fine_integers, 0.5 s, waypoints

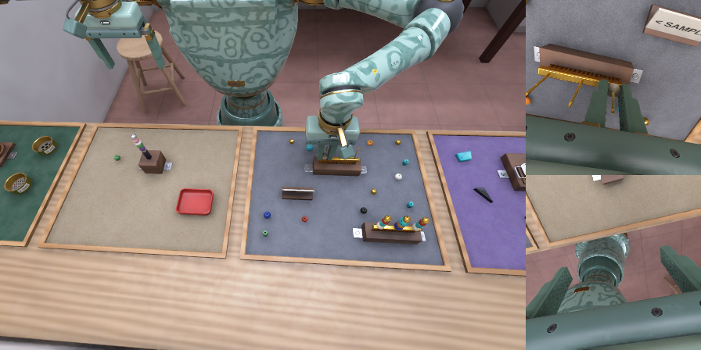R 373 -176 258, 0 0 -100, 0 -100 0, 110. L 487 274 71, 0 1 -100, -1 -100 -1, 15. Base. Camera 881 168 657, -49 -7 -87, -6 100 -5
37278,-17551,25848,31415,3,-10,11000,48658,27414,7080,-31340,134,49,1490,0,0,0

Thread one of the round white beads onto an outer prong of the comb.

37274,-17530,25851,31414,3,-5,11000,48707,27417,7028,-31343,127,47,2990,8,-18,-2
